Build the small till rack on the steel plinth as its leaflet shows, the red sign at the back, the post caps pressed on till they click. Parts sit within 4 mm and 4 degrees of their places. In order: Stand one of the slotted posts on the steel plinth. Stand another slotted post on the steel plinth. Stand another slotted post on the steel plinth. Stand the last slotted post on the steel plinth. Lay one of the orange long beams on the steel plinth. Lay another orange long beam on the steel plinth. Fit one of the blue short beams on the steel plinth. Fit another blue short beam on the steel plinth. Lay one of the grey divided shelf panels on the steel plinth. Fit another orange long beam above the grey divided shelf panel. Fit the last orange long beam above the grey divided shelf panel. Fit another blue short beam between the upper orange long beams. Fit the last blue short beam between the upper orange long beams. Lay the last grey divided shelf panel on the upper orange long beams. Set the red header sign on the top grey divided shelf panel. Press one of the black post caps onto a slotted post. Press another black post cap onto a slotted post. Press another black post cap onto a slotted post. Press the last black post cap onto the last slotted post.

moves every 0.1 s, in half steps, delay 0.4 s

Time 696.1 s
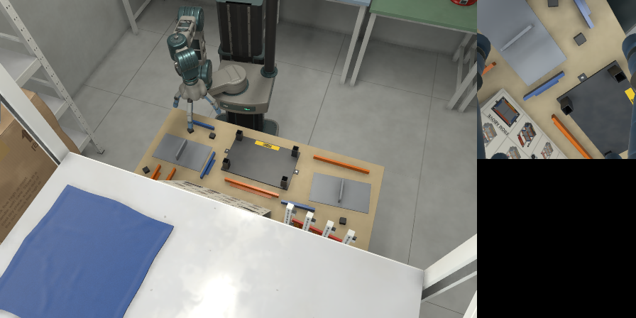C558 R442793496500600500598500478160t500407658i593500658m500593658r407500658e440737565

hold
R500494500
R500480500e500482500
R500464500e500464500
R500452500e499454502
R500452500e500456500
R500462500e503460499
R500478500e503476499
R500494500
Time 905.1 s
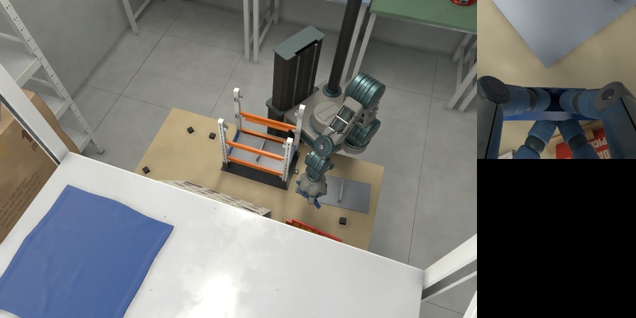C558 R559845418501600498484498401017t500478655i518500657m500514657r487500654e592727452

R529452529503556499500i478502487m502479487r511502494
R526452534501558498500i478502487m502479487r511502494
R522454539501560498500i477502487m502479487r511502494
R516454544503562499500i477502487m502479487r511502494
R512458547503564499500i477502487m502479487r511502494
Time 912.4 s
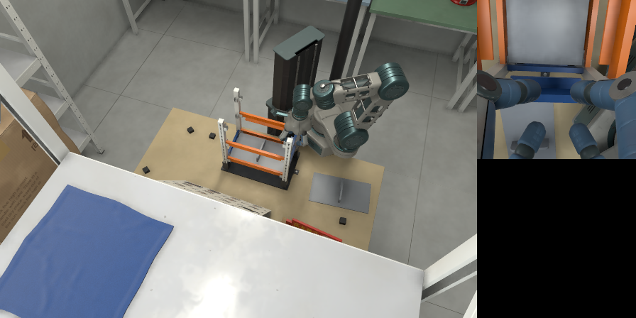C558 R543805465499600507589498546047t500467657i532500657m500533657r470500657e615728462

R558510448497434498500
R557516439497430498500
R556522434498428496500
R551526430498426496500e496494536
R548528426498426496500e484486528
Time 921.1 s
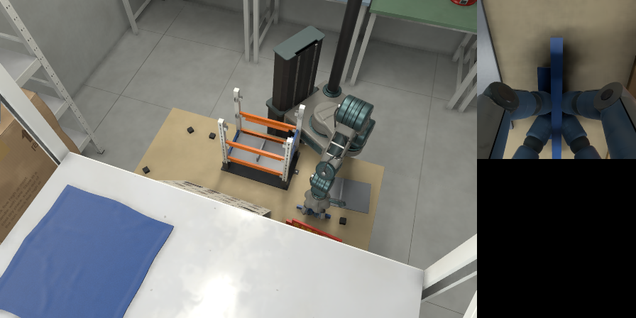C558 R564864408501600500408501460014t500484656i516500657m500516656r484500656e581734434

Rt500510495i483500491m500484492r516500492
R501498498t500503498i494500497m500495497r506500497
R501496498t500499500i501500500m500501500r499500500
R500494500t500497500i503500500m500503500r497500500
R499484502t500495500i505500500m500505500r495500500
R499474502t500488500i512500500m500512500r488500500
R500466500500506500500t500487500i512500500m500512500r487500500
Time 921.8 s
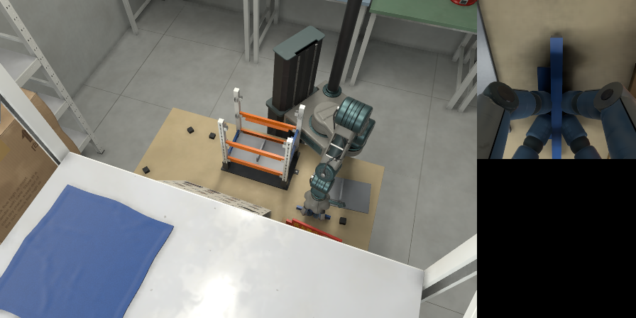C558 R563865407501600500408501460015t500483657i517500657m500517657r483500657e581735434

R502462501500514500500t500493500i508500500m500508500r492500500
R502470501502530501500t500498500i503500500m500502500
R503482502502544501500t500501501m500500501
R501488503502552501500
R502488504502552501500
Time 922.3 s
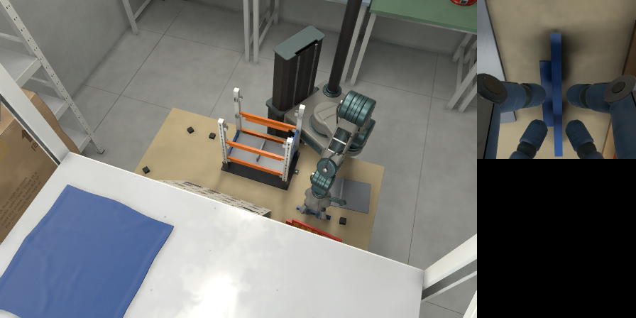C558 R563858408501600500407501463040t500470657i529500657m500529657r471500657e584732438

R502488504501552503500
R501488506502554501500
R501488506502554501500
R502488504502554501500
R504488505502554501500
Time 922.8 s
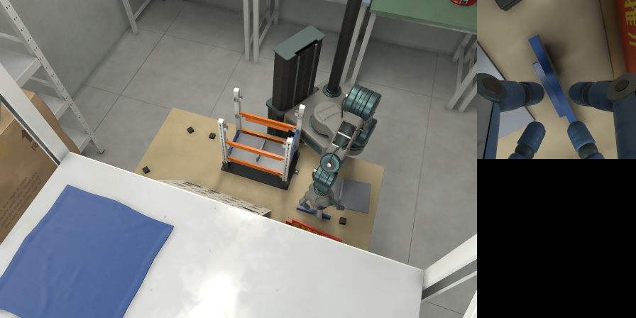C558 R564854408500600501400500505041t500470658i530500657m500530658r470500657e588730442

R503486507502554501500
R503486509502554501500
R502486511503556499500
R504484512503556499500
R502484511503552499500
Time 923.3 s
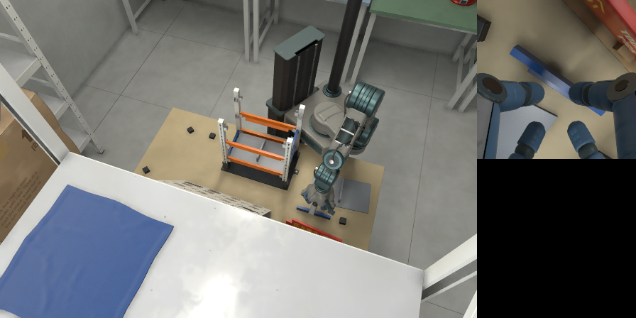C558 R565850410499600503415498553041t500470658i530500657m500530658r470500657e591729445

R502488508503540499500
R502494504501528498500
R500498500500516500500
hold
R500500500
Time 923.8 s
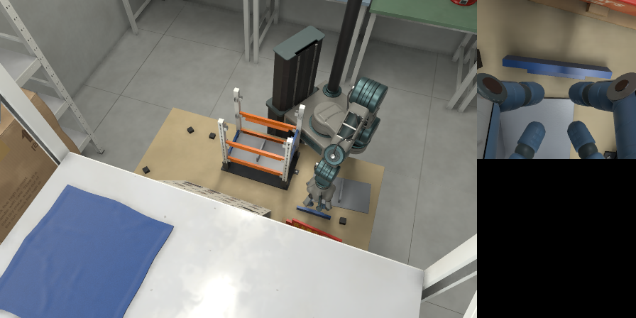C558 R565846413501600505451497587041t500470658i530500657m500530658r470500657e594728449

hold
R500502500t500504500i496500501m500496500r504500501
R497514493
R494530484500498500500i496500500m500496500r504500500
R492544476t500504499i494500498m500493498r505500498
R492550473t500501500i499500500m500499500r501500500
R493546478
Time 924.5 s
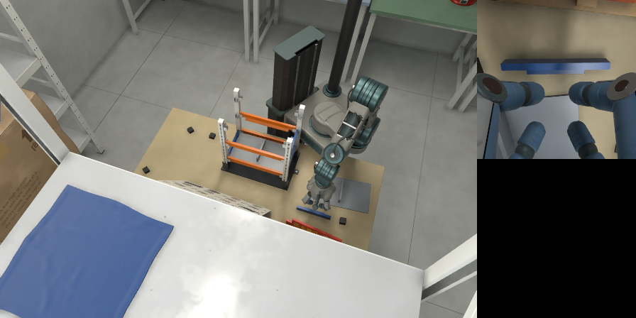C558 R566846413502600505460496592040t500471658i530500657m500529658r470500657e594728449

R494542487500498500500
R499536494
R500530500
R502522501
R501516503
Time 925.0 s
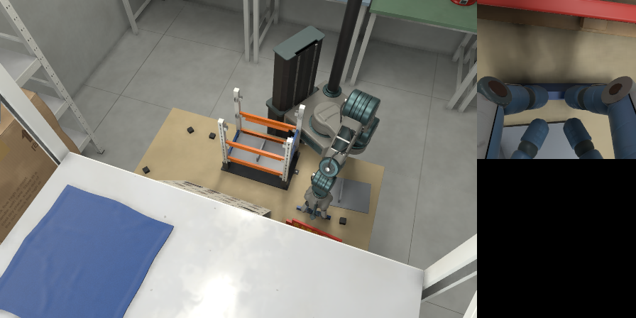C558 R564857408502600505459496591030t500475657i525500657m500524657r475500657e587733438

R500508500
R500502500
hold
hold
Rt500505500i494500500m500495500r506500500
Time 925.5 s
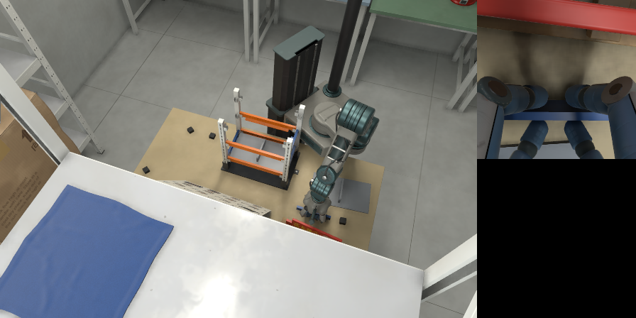C558 R564864407502600505458496591031t500475658i525500658m500525658r474500658e583737433

hold
Rt500505500i494500500m500495500r506500500
Rt500505500i494500500m500495500r506500500
Rt500505500i494500500m500495500r506500500
Rt500506500i494500500m500494500r503500500
Rt500503498i494500497m500494497r506500497
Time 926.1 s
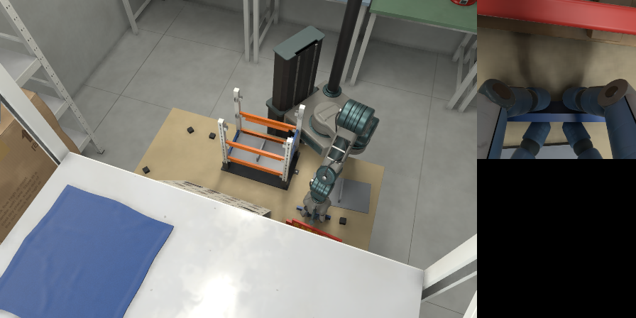C558 R564865407502600505458496591023t500479658i521500658m500522658r478500658e583737433

Rt500508495i486500492m500486492r514500492
Rt500513492i479500487m500479487r522500487
Rt500513492i479500487
R500494500
R500486500t500512494
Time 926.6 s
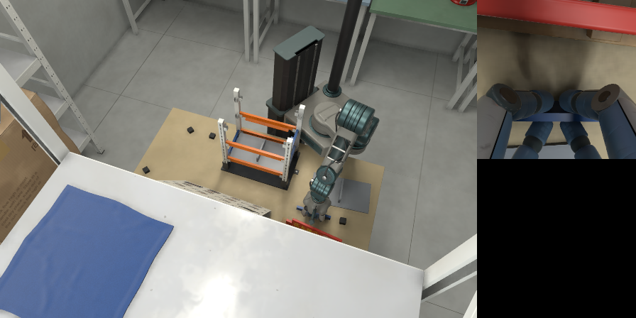C558 R564865407502600505458496591017t500483658i517500659m500519658r481500658e583737433

R500478500
R500472500
R500472500
R500478500
R500486500
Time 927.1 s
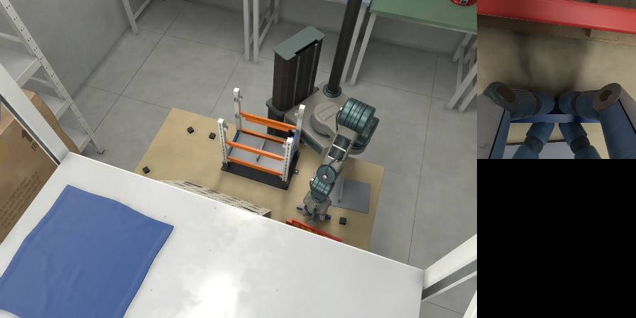C558 R564863407502600505458496591014t500484656i516500657m500517657r483500657e584736434

hold
hold
hold
R476476503500514500500
R451452509500528500500
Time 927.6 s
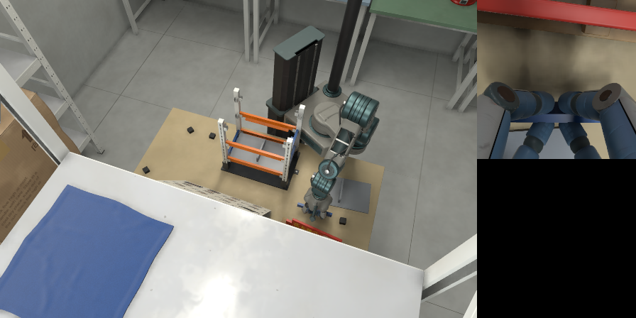C558 R564857407502600505458496591014t500484657i516500657m500517657r483500657e587733438

R429430513498532499500
R418418515500530500500
R410412520500528500500
R409410522500528500500
R410410524501528498500
R412412528503530499500
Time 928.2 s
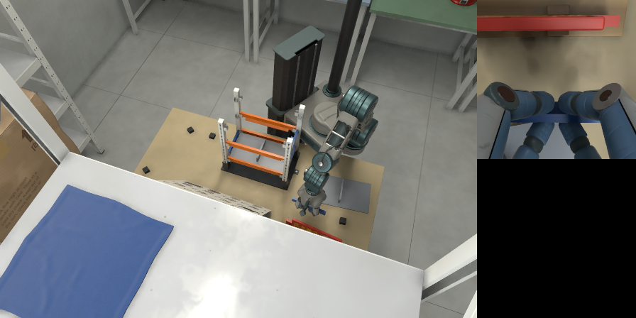C558 R555848409503600504473497596014t500484657i516500657m500517657r483500657e585730443

R412414535502532501500
R415414545500534500500
R423420562500538500500
R432430578500544500500
R451446597502548501500
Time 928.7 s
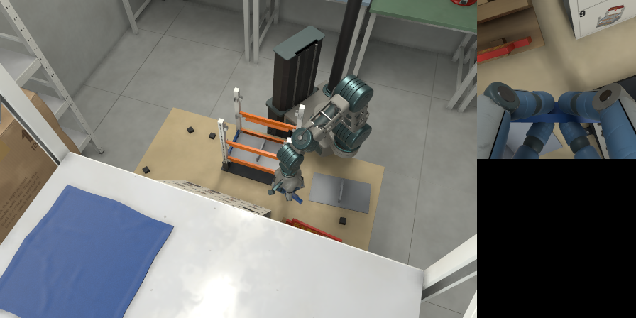C558 R531824415504600503500497600014t500484657i516500657m500517657r483500657e581727450

R467464612502550501500
R477478622502548501500
R480486625500546500500
R472494626502544501500
R463502622502544501500
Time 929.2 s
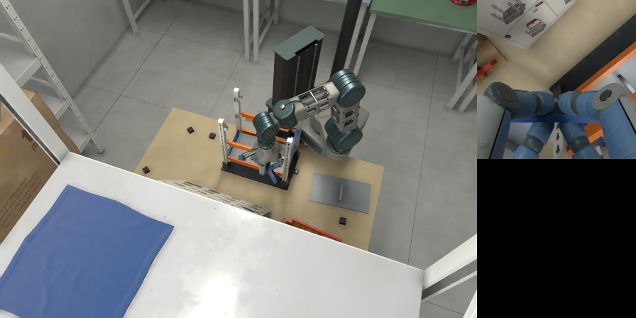C558 R512804433504600501537497593014t500484657i516500657m500517657r483500657e577726455

R447512609502544501500
R436520594502544501500
R435524570503538499500
R442524548502530501500
R449522531502526501500
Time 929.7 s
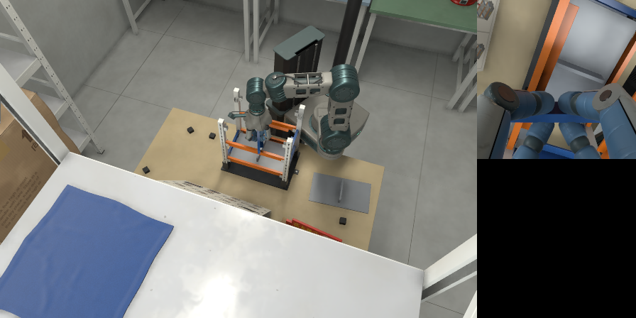C558 R505801466503600499573498568014t500484657i516500657m500517657r483500657e574725459

R457518522502524501500
R471512515502520501500
R484506506501514503500
R494502501499508502500
R499500502
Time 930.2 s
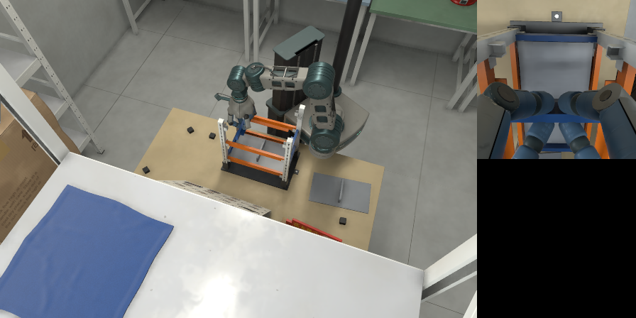C558 R489807484503600499591497541014t500484657i516500657m500517657r483500657e555727465

hold
hold
R496500502
R492500504
R487502506
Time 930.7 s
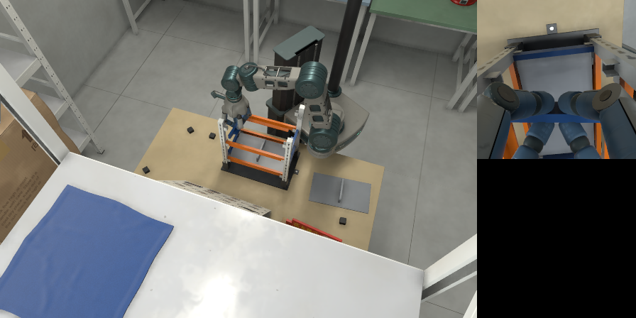C558 R484809486503600499595498530014t500484657i516500657m500517657r483500657e550728467

R485502505
R486500500
R488498497
R489500495
R489502498
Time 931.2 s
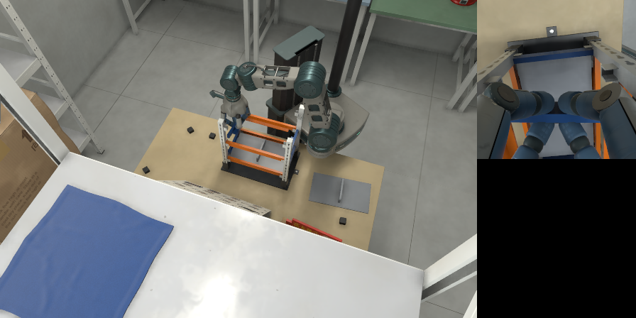C558 R483809487502600499595498530014t500484657i516500657m500517657r483500657e549729467

R489502502502494501500
R489504505501486503500
R491506506499484502500
R494506506500486500500
R498508503500490500500
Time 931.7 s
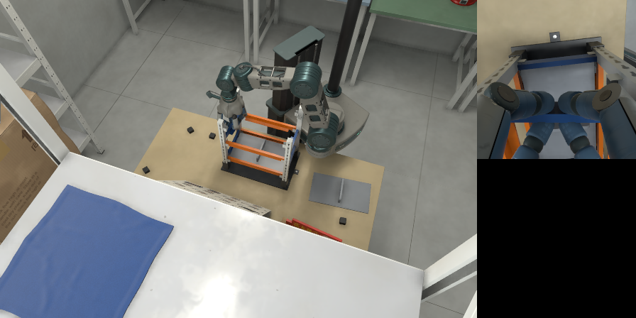C558 R479809486503600499595498530014t500484656i516500657m500517657r483500657e546729468

R502510501
R502512501
R499516502
R500518500
R500516500
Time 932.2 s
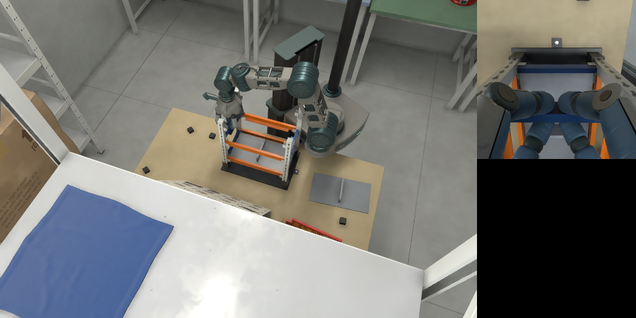C558 R477811488502600499591499541014t500484657i516500657m500517657r483500657e544730468

R500510500
R500506500
hold
R502502501
hold
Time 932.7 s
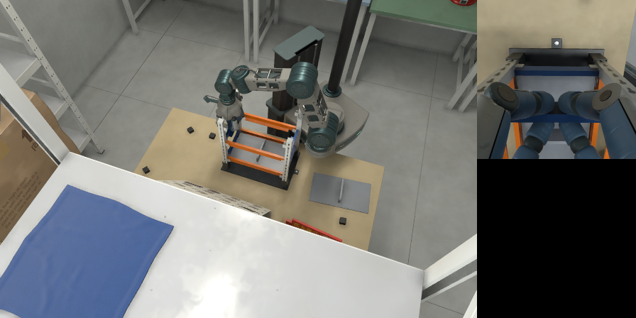C558 R477815488502600499591499541014t500484657i516500657m500517657r483500657e543731469

R500502500
Rt500508496i485500492m499485492r515500492
Rt500503499i495500498m500495498r505500498
R500500500t500499500i501500500m500501500r499500500
Rt500497500i503500500m500503500r497500500
R500496500t500495500i505500500m500505500r495500500
R500484500t500487500i514500500m500513500r487500500
R500468500t500486500i515500499m500514499r486500499
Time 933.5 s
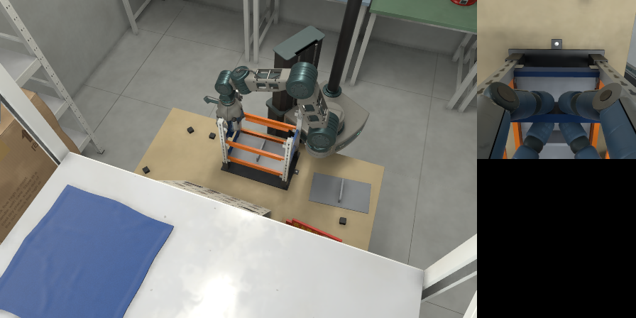C558 R477816488502600499591499541015t500483657i516500657m500517657r483500657e543731469

R503450499t500492500i510500500m500509500r491500500
R508436498i503500500m500503500r497500500
R524422492502498501500m500499501
R540414486502494501500
R562420479500490500500
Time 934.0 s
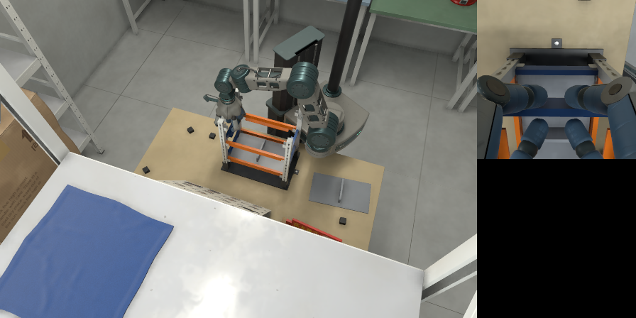C558 R477812488502600499591499541038t500471657i528500657m500528657r472500657e544730469

R577434474500484500500
R594448466500474500500
R609458462500466500500
R615470460499460497500
R616480459499456497500
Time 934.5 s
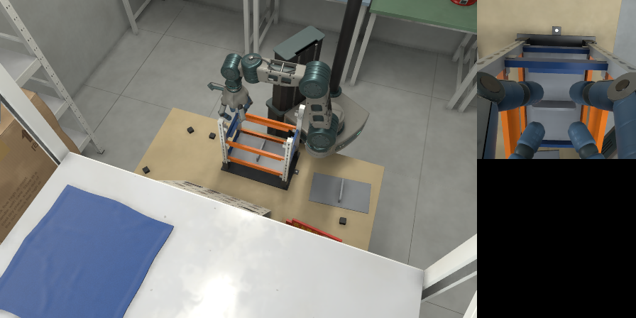C558 R486792485500600500589500545042t500469657i531500657m500531658r469500657e555726465

R615490456499454497500
R617498453499454497500
R615504449499456497500
R613508448499458497500
R611514444499464497500
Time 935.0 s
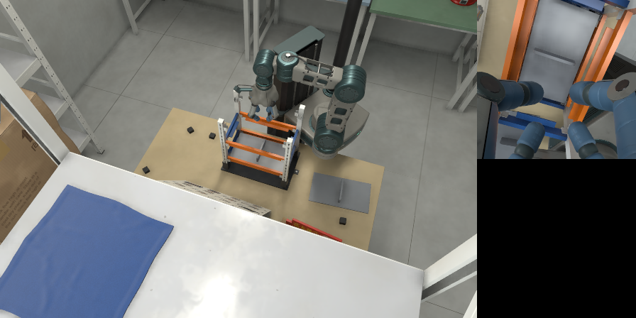C558 R514781475499600500571500571042t500469657i531500657m500531658r469500657e584725457

R606522441501468498500e608518547
R601534437501472498500e594506579
R598546438499474497500e574500602
R593562442501472498500e550500602
R586574446500470500500
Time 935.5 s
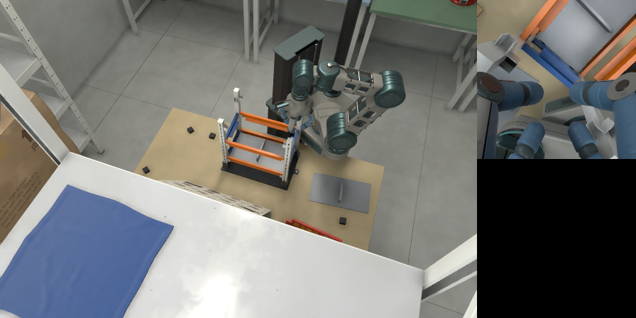C558 R544783461499600500539500592042t500469657i531500657m500531658r469500657e615731457

R574586453498470499500
R570594460498470499500e499490545
R562592467497470501500e486474529
R556590472497468501500e478474515
R549586473496468499500
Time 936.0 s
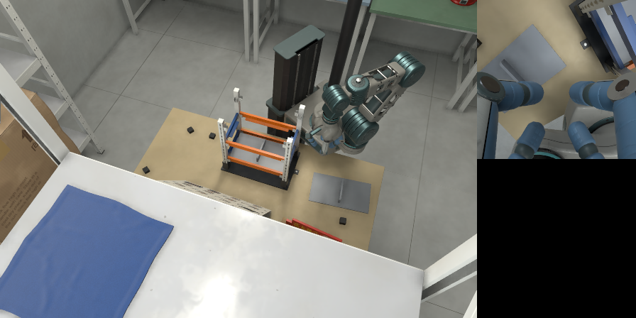C558 R570797445500600501513499599042t500469657i531500657m500531658r469500657e632732481

R547588476497466498500
R548588479498462499500
R546586480497460501500e465496462
R534564484496464499500e475504472
R520536492496470499500e485506486
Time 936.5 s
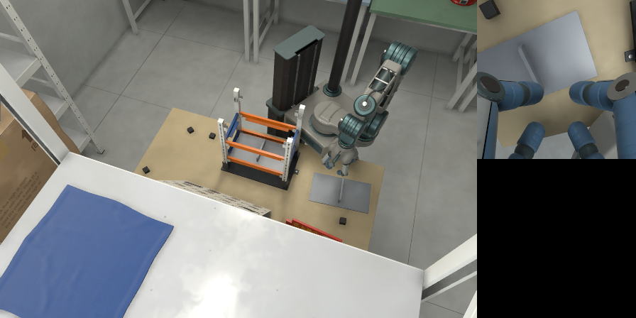C558 R586822437500600501484499599042t500469657i531500657m500530658r469500657e627726488

R508516496498484499500e491504496
R501506498e493502500
R498500499498500499500e493500503
Re495498504
hold
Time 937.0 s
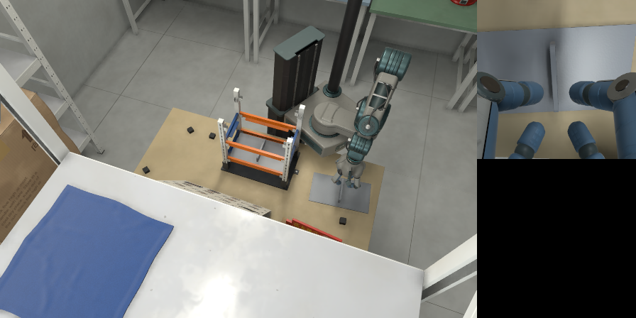C558 R596840433499600501452499588042t500469657i531500657m500530658r469500657e620725479

R501504498
R500518500
R498534499
R498548499
R501556498e475518457
